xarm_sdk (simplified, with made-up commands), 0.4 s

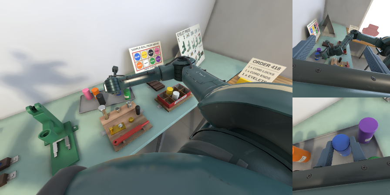R 604 -191 69, 73 -26 -63, -34 -94 0, 37. L 501 149 430, -2 -100 -7, -100 2 7, 110. Base. Head -36 45. Camera 95 -48 467, 57 -42 -70, -59 -81 0
right.set_servo_cartesian([604.1, -191.4, 69.4, 180.0, -50.8, -19.6])
right.set_gripper_position(285)
left.set_servo_cartesian([500.7, 149.4, 430.4, 135.6, -84.4, -46.8])
left.set_gripper_position(850)
base.move(0.0, 0.0, 0.0)
head.move(-36.3, 44.8)

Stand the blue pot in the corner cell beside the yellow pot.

right.set_servo_cartesian([595.1, -200.3, 121.1, 180.0, -50.8, -24.7])
right.set_gripper_position(265)
left.set_servo_cartesian([500.4, 149.4, 430.2, 135.6, -84.4, -46.9])
base.move(-0.1, 0.0, 0.0)
